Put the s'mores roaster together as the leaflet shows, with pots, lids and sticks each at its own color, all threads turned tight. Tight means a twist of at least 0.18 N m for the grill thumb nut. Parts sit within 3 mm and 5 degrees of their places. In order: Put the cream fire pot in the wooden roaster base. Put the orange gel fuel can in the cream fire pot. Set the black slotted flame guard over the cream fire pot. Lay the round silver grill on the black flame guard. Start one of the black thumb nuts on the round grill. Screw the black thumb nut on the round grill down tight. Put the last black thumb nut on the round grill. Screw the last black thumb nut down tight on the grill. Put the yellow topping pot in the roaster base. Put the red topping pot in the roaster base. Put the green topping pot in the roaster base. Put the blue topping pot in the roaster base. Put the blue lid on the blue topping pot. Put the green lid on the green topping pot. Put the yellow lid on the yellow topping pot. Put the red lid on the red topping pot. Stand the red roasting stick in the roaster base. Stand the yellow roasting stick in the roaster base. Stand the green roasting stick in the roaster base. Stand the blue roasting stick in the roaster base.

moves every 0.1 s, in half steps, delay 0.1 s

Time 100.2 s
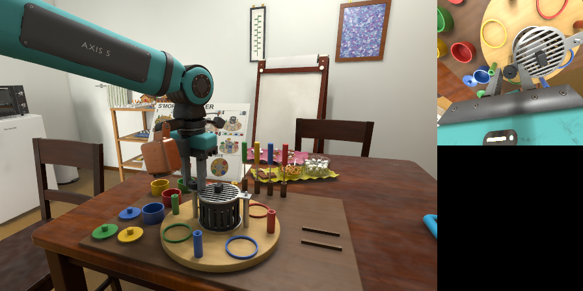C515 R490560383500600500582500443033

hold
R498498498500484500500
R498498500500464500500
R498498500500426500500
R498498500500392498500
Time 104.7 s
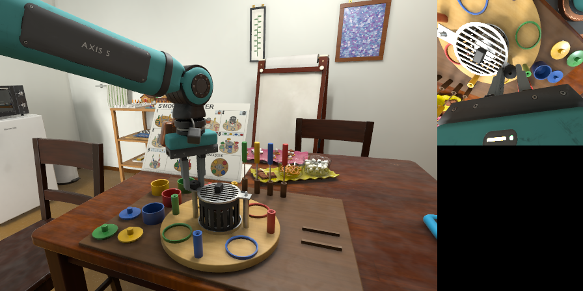C515 R489560383500600499402500478025

R500498500502646500500
R500498500500644498500
R500498500500644498500
R500498500500646498500
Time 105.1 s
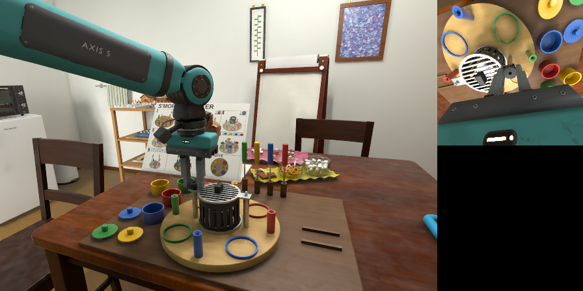C515 R489560383500600500412500547025

R500498500500646498500
R500498500500646498500
R500498500500644498500
R500498498500646500500
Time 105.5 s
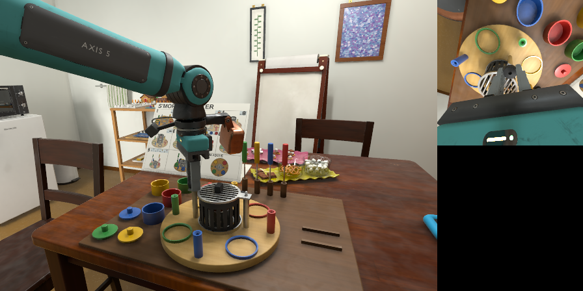C515 R489560383500600500483500599025

R500498498500644500500
R500498498500632500500
R500498498500618500500
R500498498500598500500
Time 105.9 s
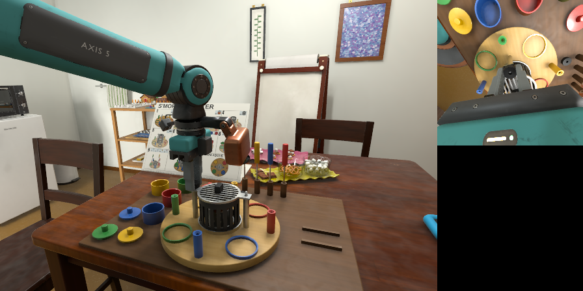C515 R489560383500600500549500587025

R500498500500580500500
R500498500500552500500
hold
hold
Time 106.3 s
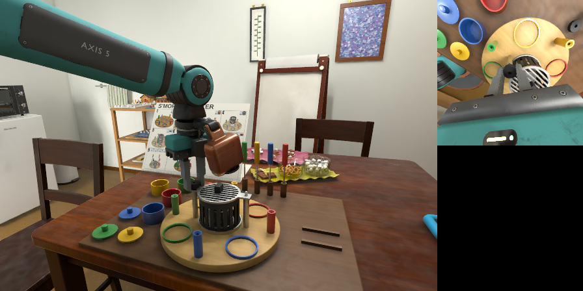C515 R489560383500600500584500555025

hold
hold
R500498500500518500500
R500498500500538500500
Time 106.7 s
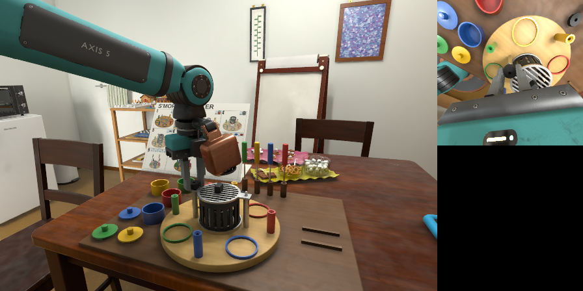C515 R489560383500600500586500551025

R500498500500554500500
R500498500500560500500
R500498500500564500500
R500498500500562498500
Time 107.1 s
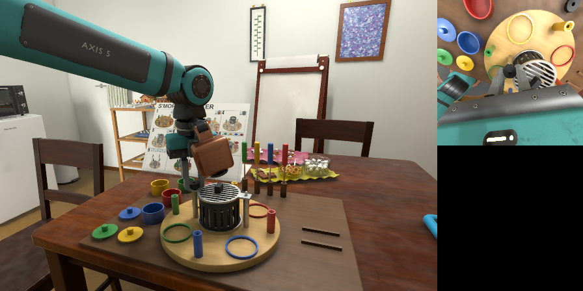C515 R489560383500600500595500530024

R500498502500548498500
R500498500
hold
hold
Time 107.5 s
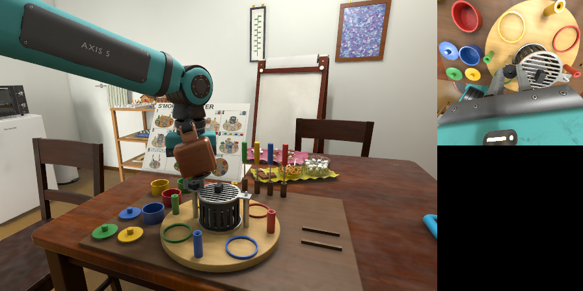C515 R489561383500600500600500504026

hold
R500498500502522500500
R500498500502540500500
R500498500500556500500
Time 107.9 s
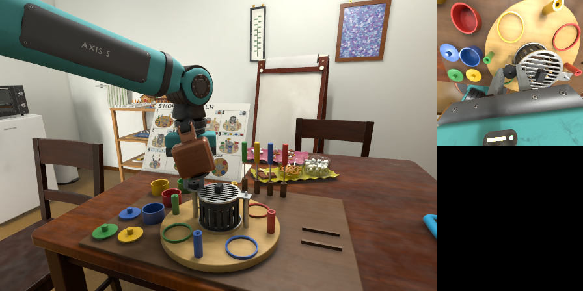C515 R489561383500600500600500500026

R500498498500558500500
R500498498500544500500
hold
hold
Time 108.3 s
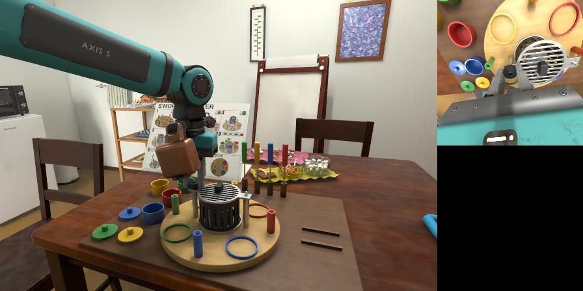C515 R489561383500600500595500470025

R500498500500504500500
hold
hold
hold
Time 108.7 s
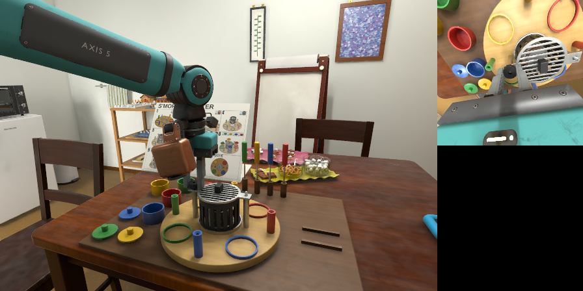C515 R489561383500600500594500467025

R500498498500500500512
hold
hold
hold
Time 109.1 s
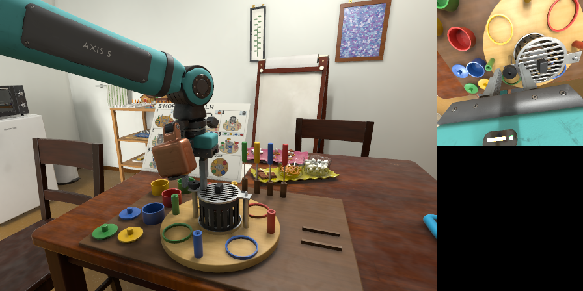C515 R490561383500600500594500467037

R498486500
R498468500
R507456509498490500500
R520456524492472501500
R540472546482446502496
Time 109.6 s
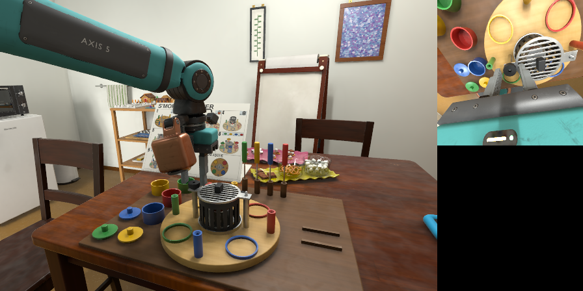C515 R490557383500600499595500467037

R558494564470420501500
R570514573462400498500
R573524575458388494500
R574528573459384488500
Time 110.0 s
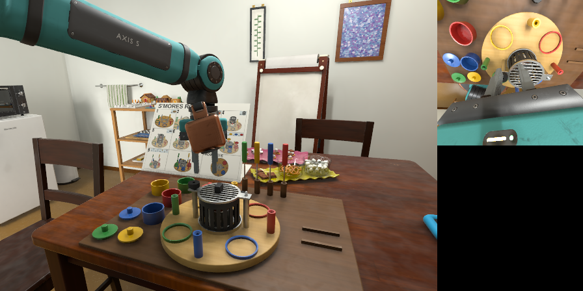C515 R498555392502599486600499504033

R573528575462382480500
R577530579464382473500
R580538586469382467500
R575550581477396468500
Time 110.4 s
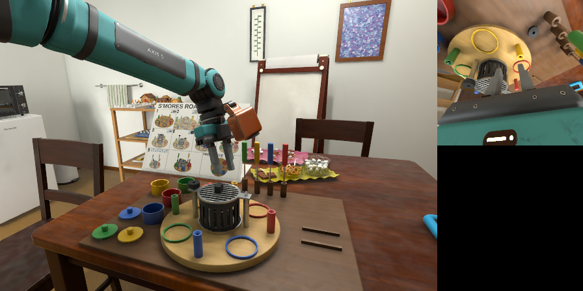C515 R510560404524593472577500564033

R558566568484422474500
R538572546494450483500
R518570524
R505552507
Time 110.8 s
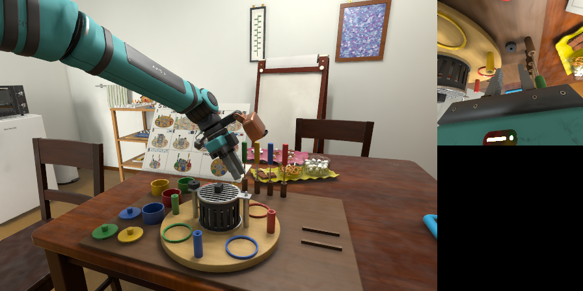C515 R521569416549585479537501593033

R500530500
hold
R500508498500500500500
hold
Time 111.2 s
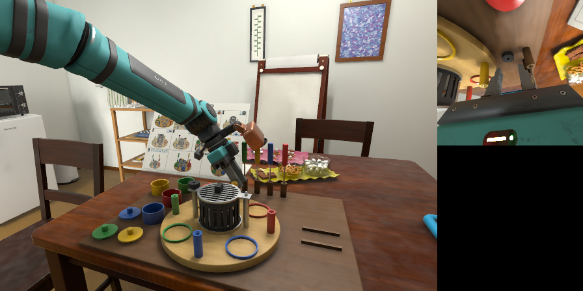C515 R522576417551584482533500594033

hold
hold
R498512498
R498526498
R498540498
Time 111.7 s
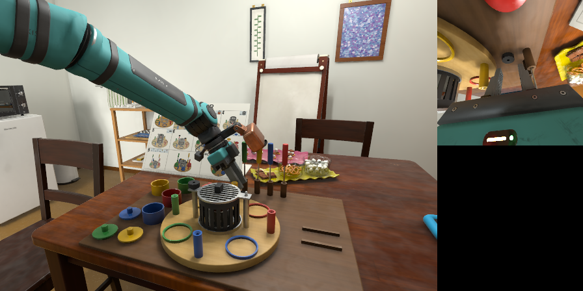C515 R522576417552584482533500594033

R498548498
R500546498
R500542498497500510487
hold
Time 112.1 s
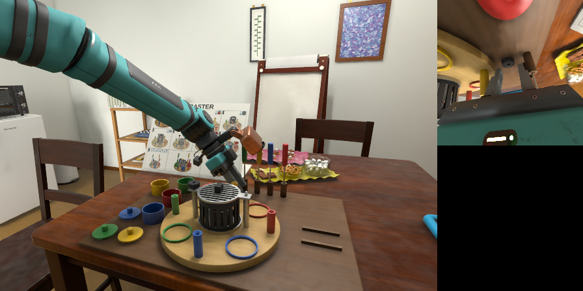C515 R521579417557581484533496594033

hold
hold
R503522494
R503504494
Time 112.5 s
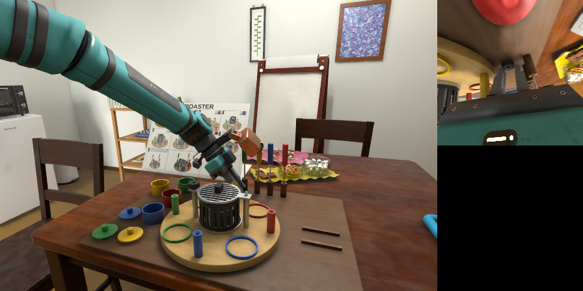C515 R521581418558580485532494594020

R503482494
R501448494
R503418494494496518500
R501404484495470512500
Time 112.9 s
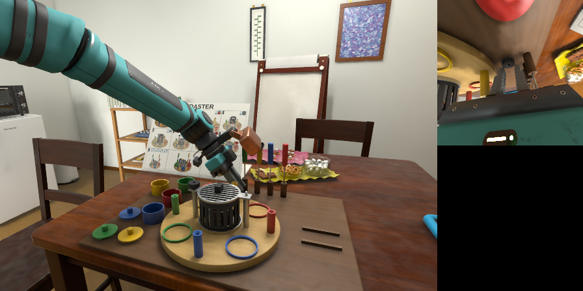C515 R522578417556581484532497595020

R501408472497442506500
R501430464498420502500
R502448462500410500500
R503466464500410500500
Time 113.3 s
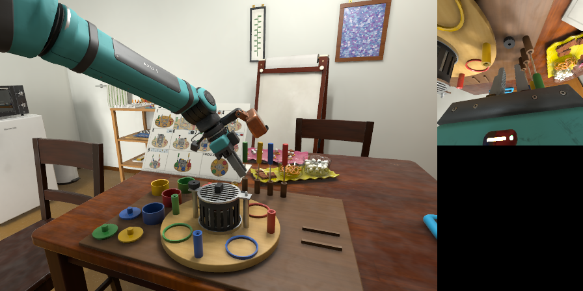C515 R522564414554584495509500600020

R501472468500416498500
R501478472500422498500
R498480474500428498500
R496484474502428498500
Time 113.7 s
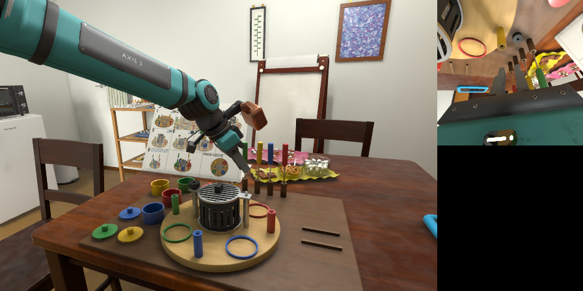C515 R523560409550584520463500593020

R496484476502430498500
R496484476502430498500
R494486473500428500500
R493486471500424500500
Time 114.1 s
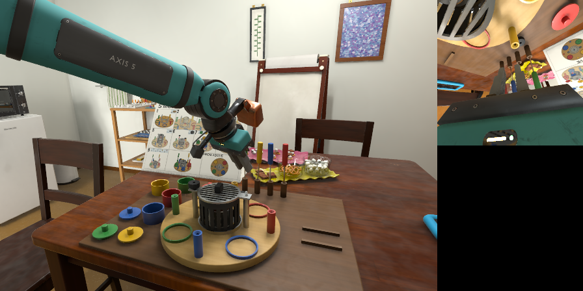C515 R522558405539584538430500571020

R493486469500420500500
R491484467500414500500
R491482463500404500500
R488480455500392500500
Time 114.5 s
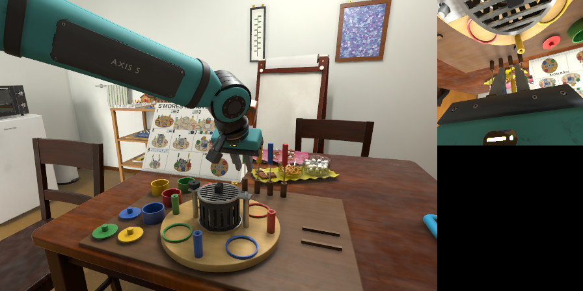C515 R521556400519584550407500536020

R487478447502382500500
R488478439502376500500
R488478433500374502500
R489480425498372502500
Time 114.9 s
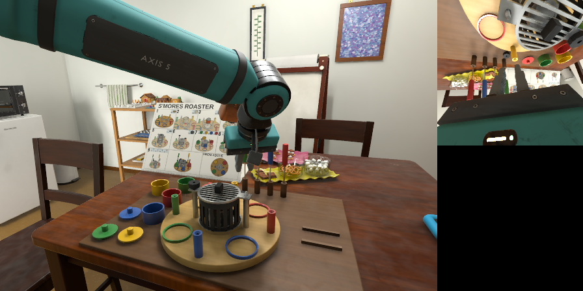C515 R520553391483584552406501467020

R492484415498372502500
R495490407498376502500
R498502417498404502500
R498516438498436502500
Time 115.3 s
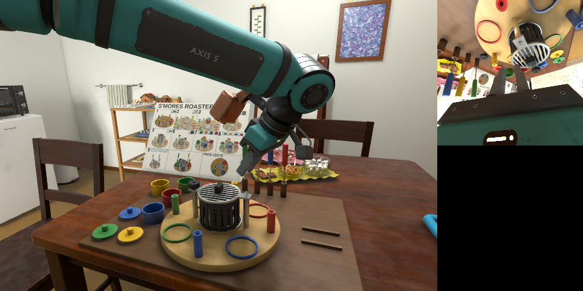C515 R519551380457584533442501419020

R497518464
R498512482
R497504492498494500500
R498500498498498500500
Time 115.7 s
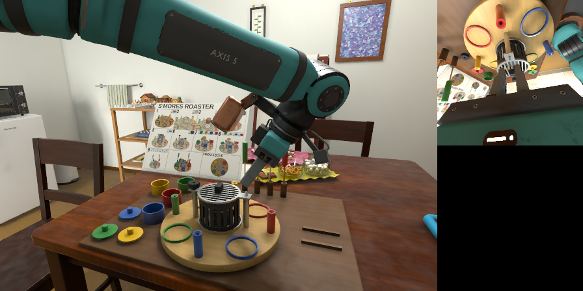C515 R519553372449584519466501406020

hold
R498498500
R498492504500506500500
R497480516500518500500
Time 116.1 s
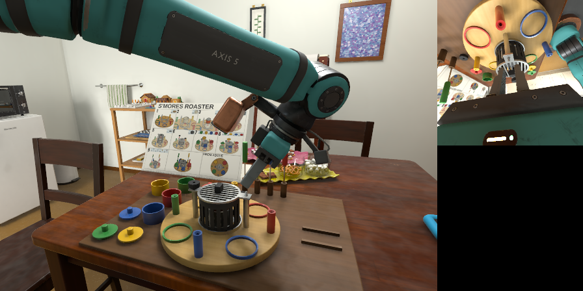C515 R519553372449584518467500406020

R497476536500542500503
R496482562500574500500
R499494578500602500500
R502504583500620500500
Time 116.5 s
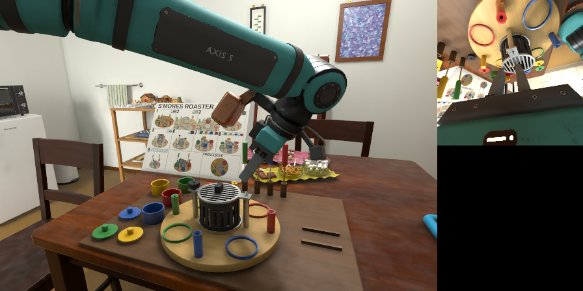C515 R519551377453584527450500413023

R505510579502628498505
R507514571502630498500
R508516565502628498500
R509516557502622498500
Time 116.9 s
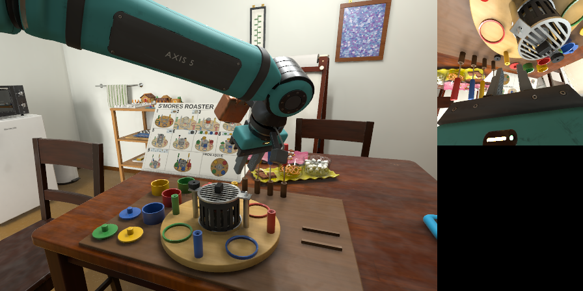C515 R520553391484584551404499472028

R509514549502616498505
R508512541502602496500
R507508535502592496500
R505508533502582496500
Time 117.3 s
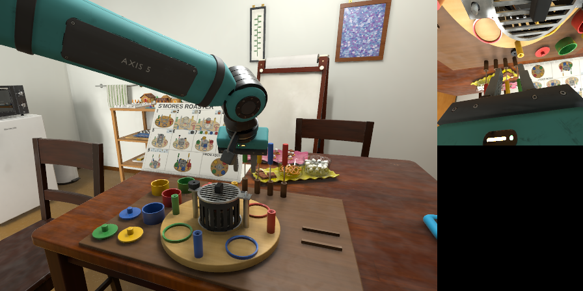C515 R521556398514585551404499527033

R503508528502578496500
R503508528502574498500
R502508526502570498500
R502508524502570498500
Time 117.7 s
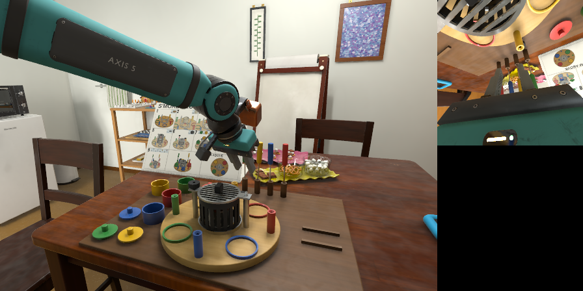C515 R523558404537584539428500570033

R500510524500570498500
R500510524500572498500
R500512526500572498500
R499516528500578498500
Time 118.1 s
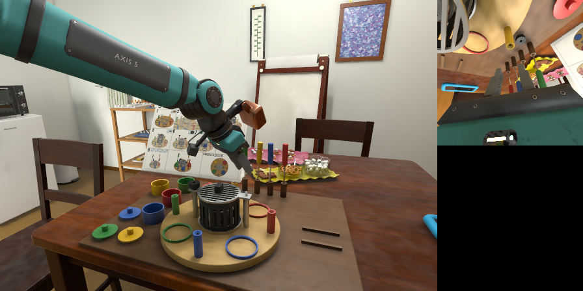C515 R523560407548584524455500589033

R497522532500586500500
R495530536500592500500
R495544536500584498500
R493560531500568498500
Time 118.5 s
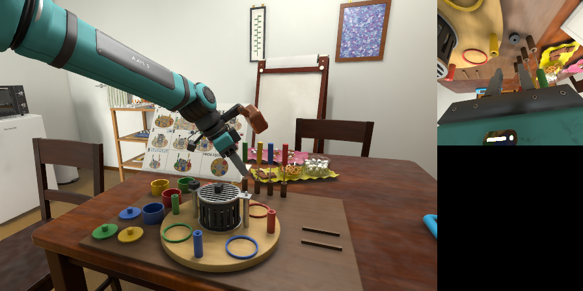C515 R523563412554584501499500600033

R494566520500542498500
R495560510500522500500
R496540502
R498520500
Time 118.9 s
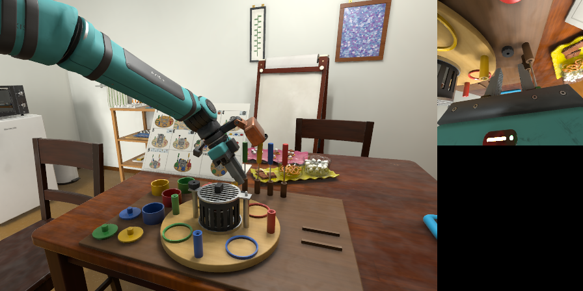C515 R522573417552584484529500596033

hold
hold
hold
hold
